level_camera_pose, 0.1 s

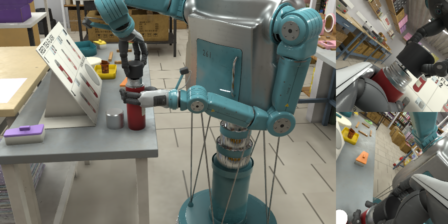R -107 332 1006, 0 100 0, 48 0 88, 44, tips 15 17 124, 21 75 125, 4 77 125. L -127 418 1028, -78 1 63, 63 0 78, 19, tips 16 -32 123, 22 -72 124, 4 -59 124. Base. Camera 537, 0 43 90, 100 0 0
R473583501500600500548500588044t500500500i500500500m500500500 L468605507422501563563500578019t500500500i500500500m500500500 B500500500

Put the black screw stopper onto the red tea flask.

R473587501500600500548500588030t503533491i499479495m500488497 L468605507422501563563500578004t501478493i500506500m500509497
